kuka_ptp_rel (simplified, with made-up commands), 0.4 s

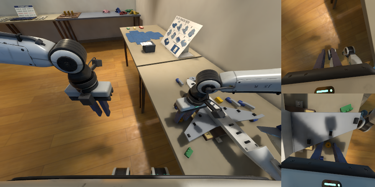R joints 104 51 -118 123 -91 71 -125, 371 -210 18, 0 0 -100, -26 97 0, 41. L joints 121 42 -117 125 106 -73 -106, 356 161 109, 0 0 -100, -2 -100 0, 25. Torso joints 269. Base. Head 0 49. Camera 148 0 475, 66 0 -75, 0 -100 0

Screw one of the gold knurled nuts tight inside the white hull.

R: PTP_REL {A1 -0.06, A2 0.01, A3 -0.03, A4 0.06, A5 -0.07, A6 0.01, A7 0.10}
R: GRIP(13.6)
